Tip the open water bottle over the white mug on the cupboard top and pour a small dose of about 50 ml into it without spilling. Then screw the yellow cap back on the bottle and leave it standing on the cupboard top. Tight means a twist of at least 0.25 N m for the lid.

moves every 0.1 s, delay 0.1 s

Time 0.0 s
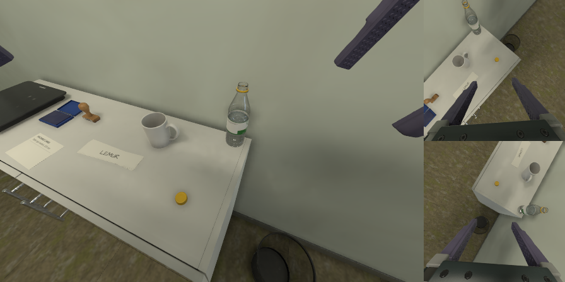C547 R536519282474596512497487599080e584473231 L450517283530594514540501408080e394490247

hold
R500502500 L500502500
R500506500e500506500 L500506500e500506500
R500513500e500513500 L500512500e500513500
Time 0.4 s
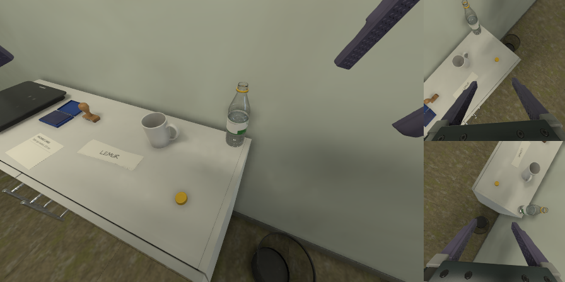C547 R536519282474596512497487599080e584473231 L450517283530594514540501408080e394490246

R500519500e500519500 L500519500e500519500
R500524500e500523500 L500524500e500523499
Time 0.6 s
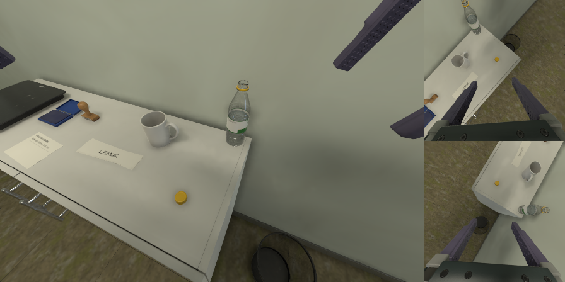C547 R536520282474596512497487599080e584474231 L450518283530594514540501408080e394491246

R500528500e500525499 L500528500e500526498
R500528500e500526499 L500528500e500526498
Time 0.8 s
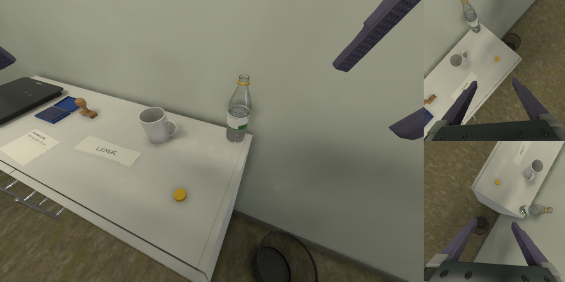C547 R536523282474596512497487599080e584478231 L450520283530594514540501408080e394494246

R500524500e500524500 L500525500e500524499
R500522500e500523500 L500523500e500523500
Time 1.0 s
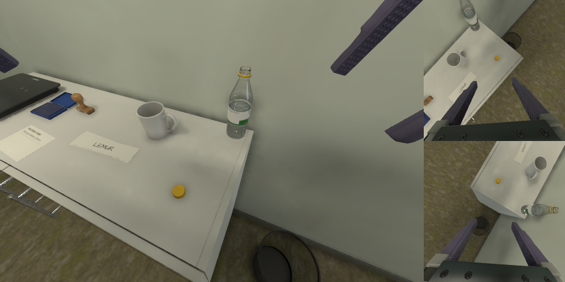C547 R536522282474596512497487599080e584475231 L450520283530594514540501408080e394492246

R500522500e500523500 L500522500e500523500
R500523500e500523500 L500523500e500523500
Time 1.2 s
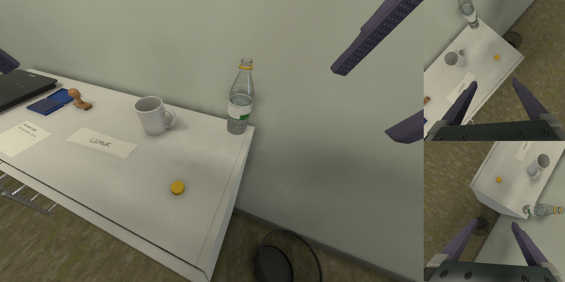C547 R536523282474596512497487599080e584478231 L450521283530594514540501408080e394494246

R500524500e500523500 L500523500e500524500
R500524500e500523500 L500524500e500524500
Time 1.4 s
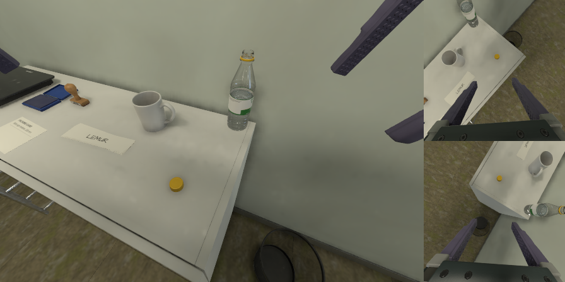C547 R536522282474596512497487599080e584475231 L450520283530594514540501408080e394492246

R500523500e500524500 L500523500e500524500
R500522500e500523500 L500523500e500523500
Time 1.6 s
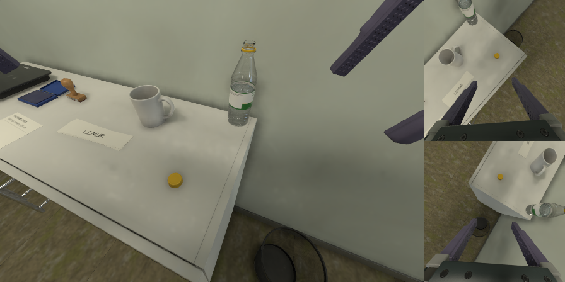C547 R536522282474596512497487599080e584475231 L450520283530594514540501408080e394492246

R500521500e500522500 L500521500e500522501
R500523500e500522500 L500522500e500522500
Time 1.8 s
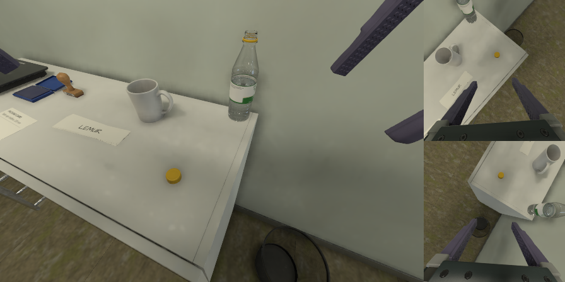C547 R536522282474596512497487599080e584475231 L450520283530594514540501408080e394492246

R500522500e500522500 L500521500e500521500
R500522500e500522500 L500522500e500521500
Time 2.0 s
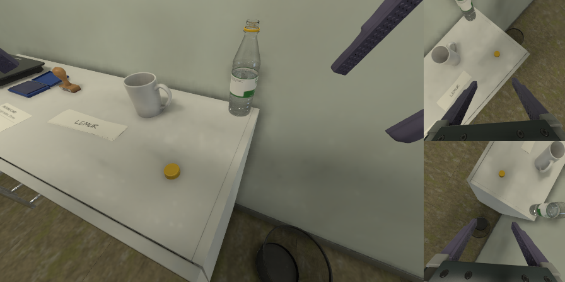C547 R536522282474596512497487599080e584475231 L450520283530594514540501408080e394492246

R500519500e500521500 L500520500e500520501
R500516500e500518501 L500516500e499518503
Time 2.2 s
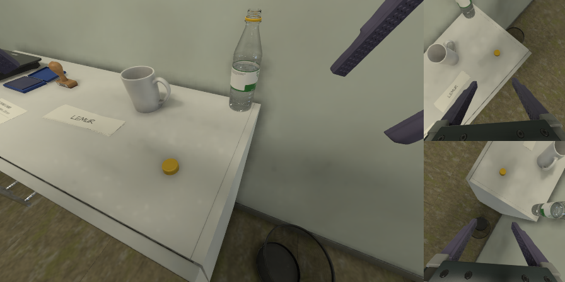C547 R536523282474596512497487599080e584478231 L450521283530594514540501408080e394494246

R500509500e500512501 L500509500e499512503
hold
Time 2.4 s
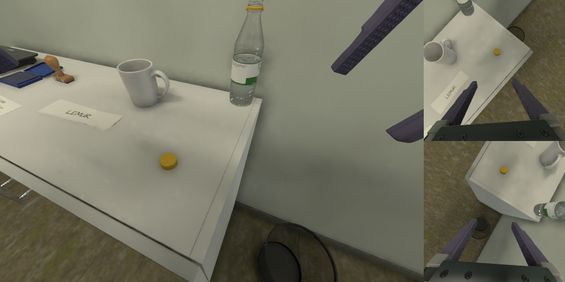C547 R536521282474596512497487599080e584475231 L450519283530594514540501408080e394491246

hold
R500501500
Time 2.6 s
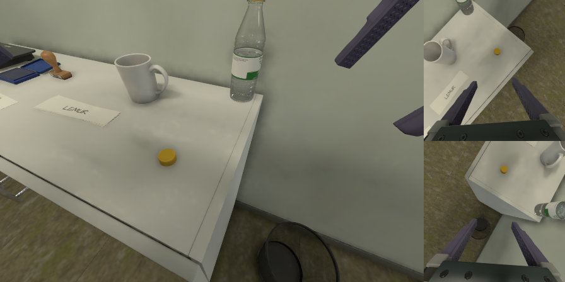C547 R536519282474596512497487599080e584473231 L450517283530594514540501408080e394489247

hold
L500501500
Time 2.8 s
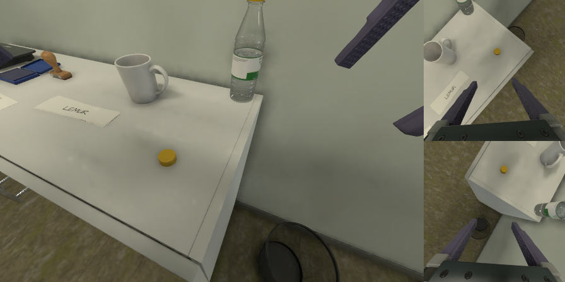C547 R536519282474596512497487599080e584473231 L450517283530594514540501408080e394489247

hold
Le502504501
L500500501e505508504
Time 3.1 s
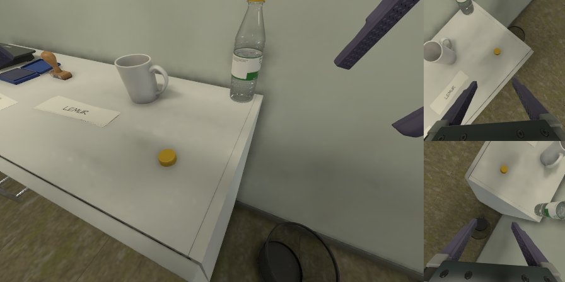C547 R536519282474596512497487599080e584473231 L450517283530594514540501408080e394490246

Le507511505
L504501504
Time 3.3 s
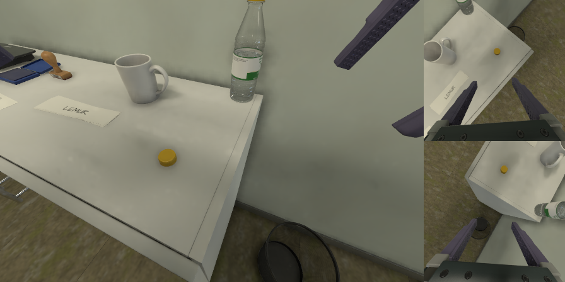C547 R536519282474596512497487599080e584473231 L450517283530594514540501408080e395492248

L514503509501498499500
L521505514502497498500
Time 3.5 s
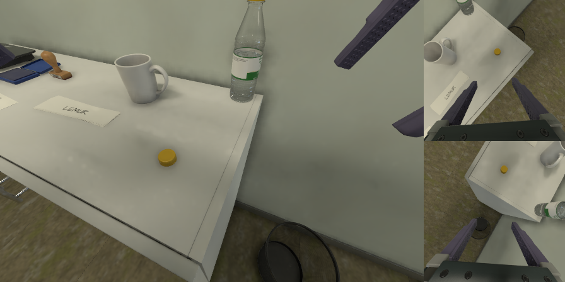C547 R536519281474596512497487599080e584473231 L451517284530594514540501408080e396491249

L522504515502497498500
L520503514502498498500
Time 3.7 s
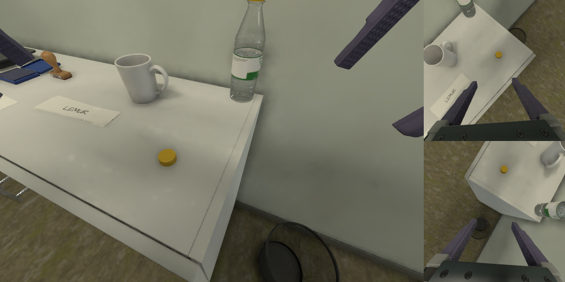C547 R536519282474596512497487599080e584473231 L456518287531594516542501409080e395487252

L519502513502498498500
L519502513503497497500
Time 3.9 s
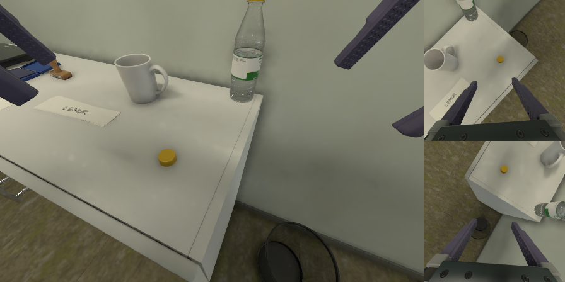C547 R536519282474596512497487599080e584473231 L459519289532593517543502410080e395483255

L519502513e501478514
L520502514503496497500e507491516
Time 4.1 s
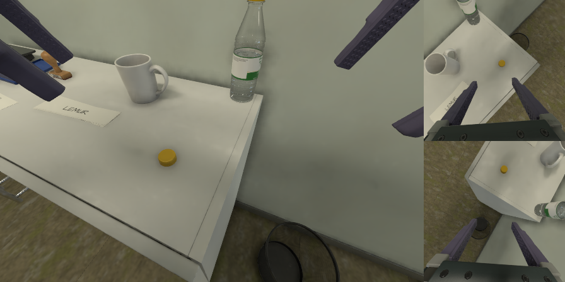C547 R536519282474596512497487599080e584473231 L463519292533593519545502411080e395478258

L524501518504494495500
L530500520506492493500
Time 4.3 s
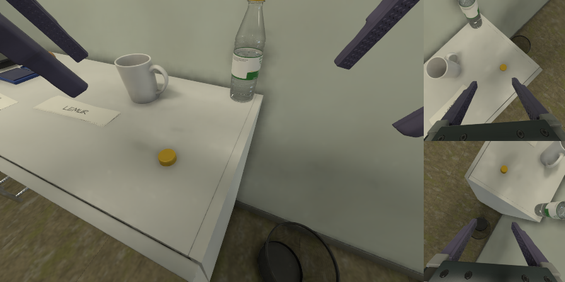C547 R536519282474596512497487599080e584473231 L466520295533592522548503412080e398479262

L532500521506491493500e524530519
L538499526508489492500e531530521
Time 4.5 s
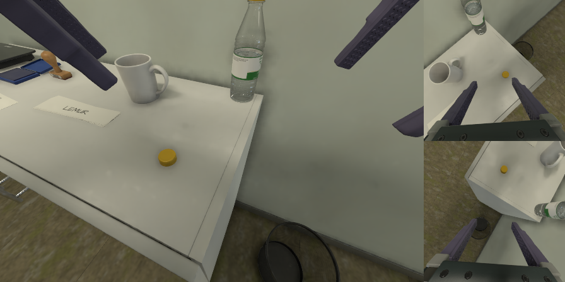C547 R536519282474596512497487599080e584473231 L472520299537589527553504415080e403486265

L546498534511485490500
L553495539513482487500
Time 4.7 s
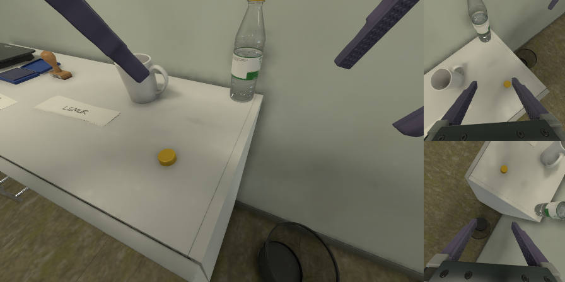C547 R536519282474596512497487599080e584473231 L477520303538587532558505418080e406489268

L556491541514481486500
L555487540514480485500
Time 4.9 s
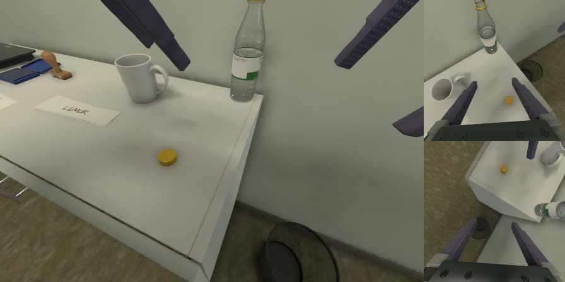C547 R536519282474596512497487599080e584473231 L488519310541581543567506426080e415495272

L554485540514480485500
L546486535513482487500
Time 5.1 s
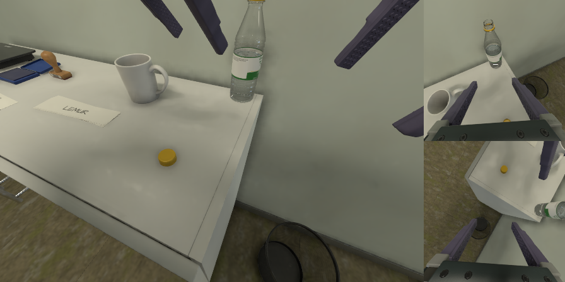C547 R536519282474596512497487599080e584473231 L498517318541572555577505436080e426500275

L536489527511486490500e530491514
L523493519508490493500e511477518
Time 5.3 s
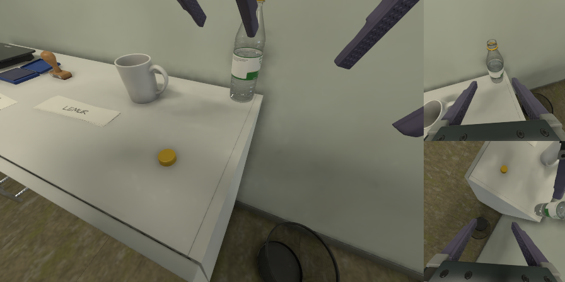C547 R536519282474596512497487599080e584473231 L508514325540563566584503447080e437503277

L510496512505494496500e500477515
L503499505e498488506
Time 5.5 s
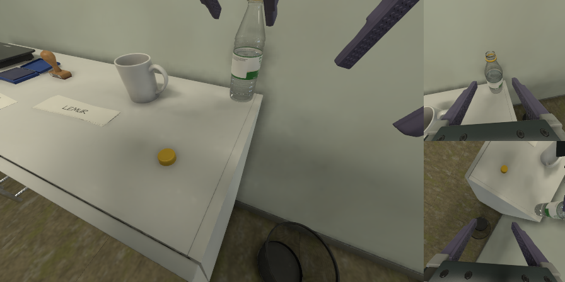C547 R536519282474596512497487599080e584473231 L514512330537557574589501454080e440497282

hold
hold
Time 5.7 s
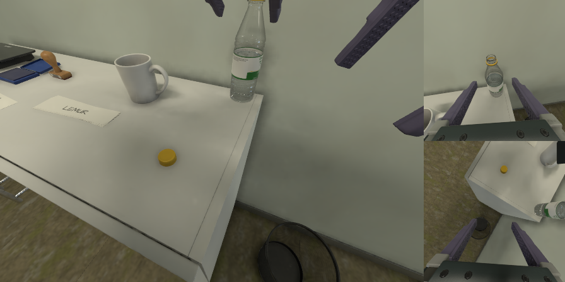C547 R536519281474596512497487599080e584473231 L515512330537556574589501455080e440496282

hold
hold
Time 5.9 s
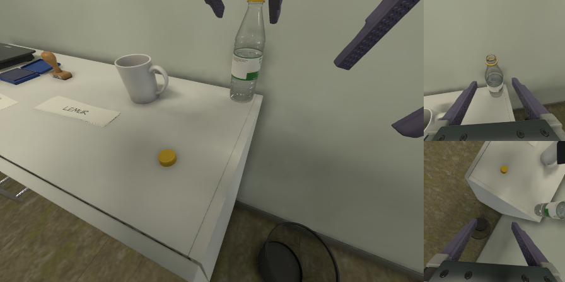C547 R536519282474596512497487599080e584473231 L515512330537556574589501455080e440496282

L502508504e497496502
L504516508e496490505
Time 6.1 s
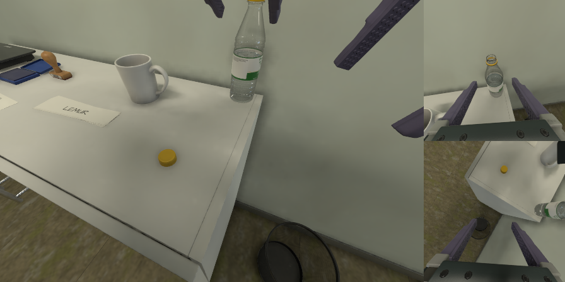C547 R536519282474596512497487599080e584473231 L515512330537556574589501455080e440496282

L505527514e497483508
L507534517500500499500e501477511
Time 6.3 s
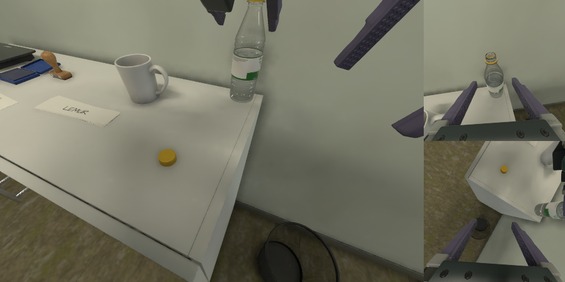C547 R536519282474596512497487599080e584473231 L516516332537556574589501455080e439494283

L508538522e509476511
L510536525e517480509
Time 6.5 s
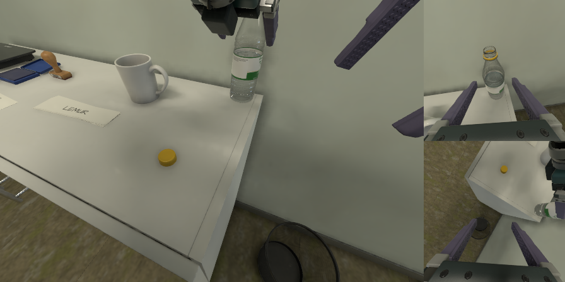C547 R536519282474596512497487599080e584473231 L517523336537555574589500455080e440490285

L511530524500500500500e522486506
L511524521e522493503
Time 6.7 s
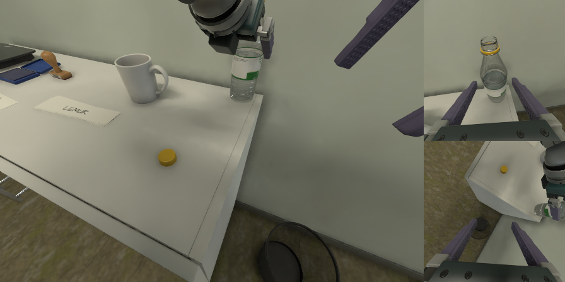C547 R536519282474596512497487599080e584473231 L520531342537555574589500455080e445485287

L509518517e518499500
L507514513e514502499
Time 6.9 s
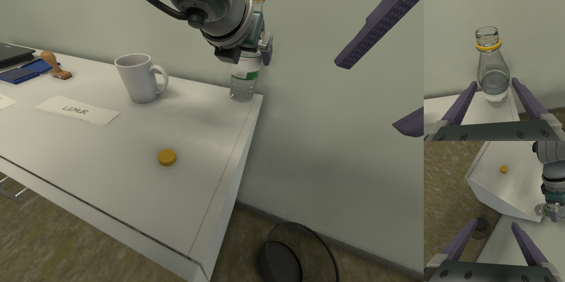C547 R536519282474596512497487599080e584473231 L522535346537555574589500455080e449484287

L505510508e510502499
L503507505
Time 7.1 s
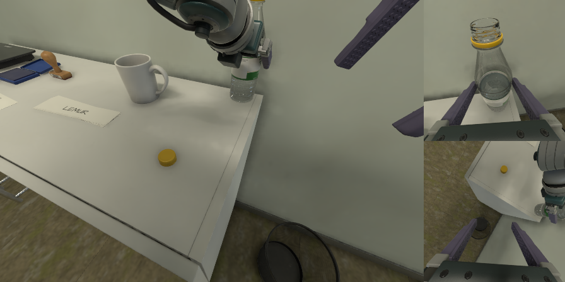C547 R536519282474596512497487599080e584473231 L523537347537556574589500455080e450485287

L502503503
hold
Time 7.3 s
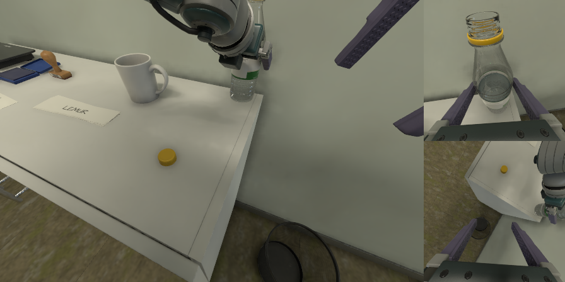C547 R536519282474596512497487599080e584473231 L523538348537556574589500455080e452485287

hold
L500500500500500500492
hold
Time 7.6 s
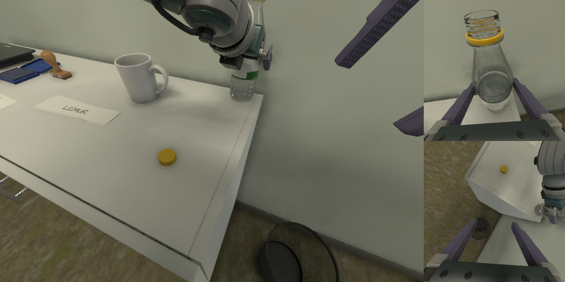C547 R536519282474596512497487599080e584473231 L523538348537556574589500455080e452485287

hold
hold
hold
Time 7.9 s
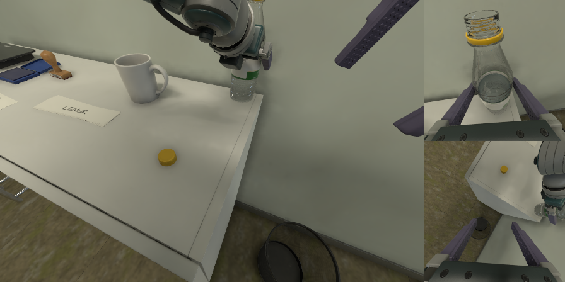C547 R536519282474596512497487599080e584473231 L523538348537556574589500455078e452485287

L500500500500500500492
hold
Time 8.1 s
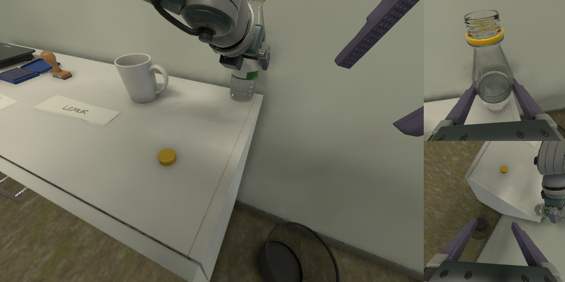C547 R536519282474596512497487599080e584473231 L523538348537556574589500455072e452485287

L500500500500500500492
hold
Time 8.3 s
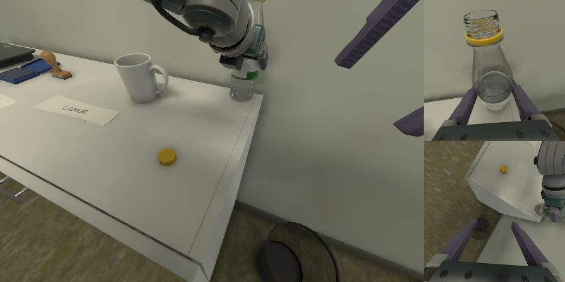C547 R536519282474596512497487599080e584473231 L523538348537556574589500455064e452485287

hold
hold
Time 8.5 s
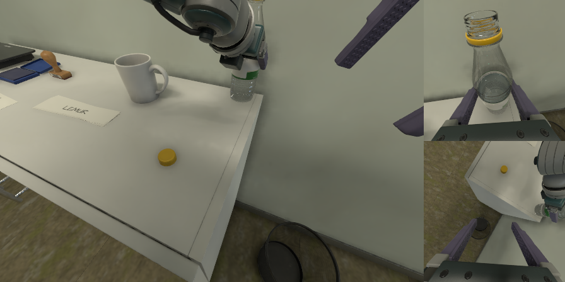C547 R536519282474596512497487599080e584473231 L523538348537556574589500455062e452485287

L500500500500500500492
hold
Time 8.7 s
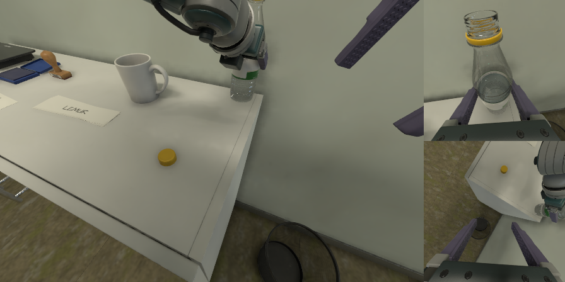C547 R536519282474596512497487599080e584473231 L523538348537556574589500455062e452485287

hold
L500494500
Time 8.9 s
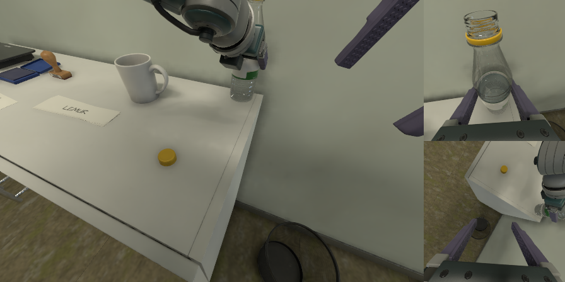C547 R536519282474596512497487599080e584473231 L523538348537556574589500455062e452485287

L498487499
L493479495499502498500
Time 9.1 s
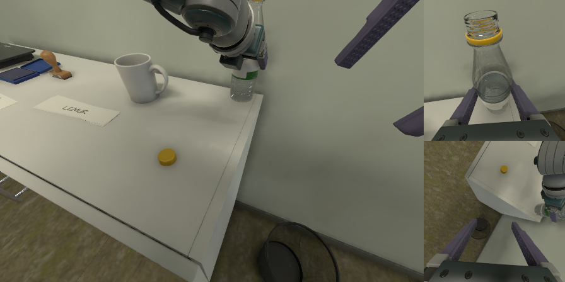C547 R536519281474596512497487599080e584473231 L523537348537556574589500455062e451484287

L485478490497503495500
L473485481494506491500
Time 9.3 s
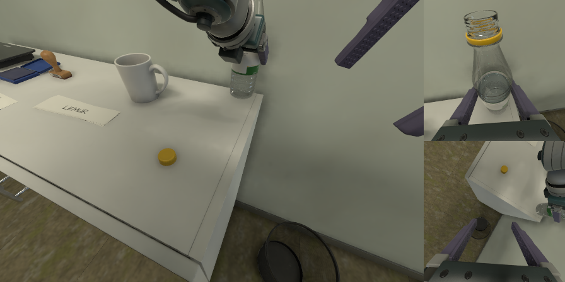C547 R536519282474596512497487599080e584473231 L522534348538556574589499454062e449483288

L463493474492507488500
L457499469491509487500
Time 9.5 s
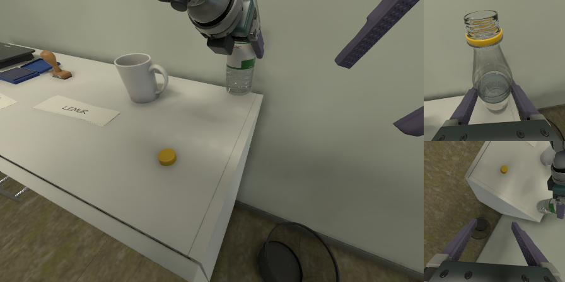C547 R536519282474596512497487599080e584473231 L518531344544556570587493452062e441481288

L456501468491509487500
L456500468491509486500
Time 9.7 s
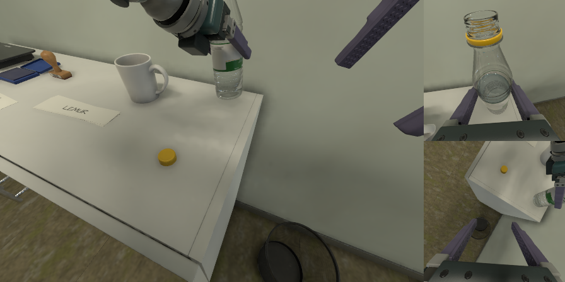C547 R536519281474596512497487599080e584473231 L510530338552556564583482448062e427480285

L457500469491509486500e446497464
L463501473490508486500e459497467
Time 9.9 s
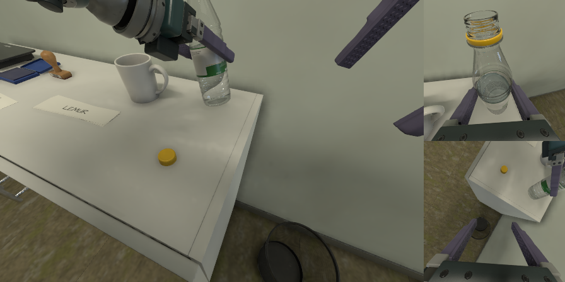C547 R536519282474596512497487599080e584473231 L501530332561555557578472444062e415480279

L471501480490506486500
L483500490489503485500
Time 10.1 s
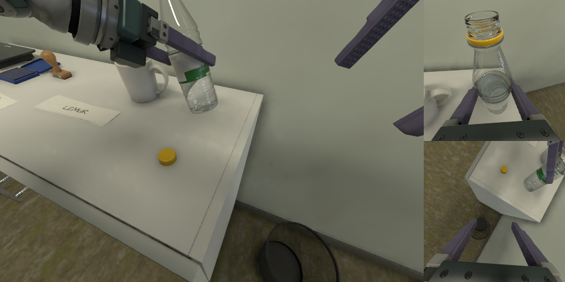C547 R536519281474596511497487599080e584473231 L493531326569552550572461442062e406479272

L492500498489501485500
L496500503488500485500
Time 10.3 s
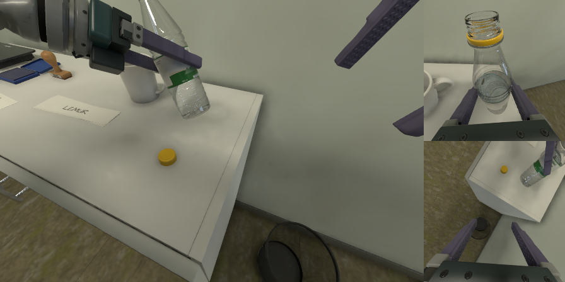C547 R536519282474596512497487599080e584473231 L489531324575549544566450443062e403477270

L496502504488499486500
L496503503488499486500
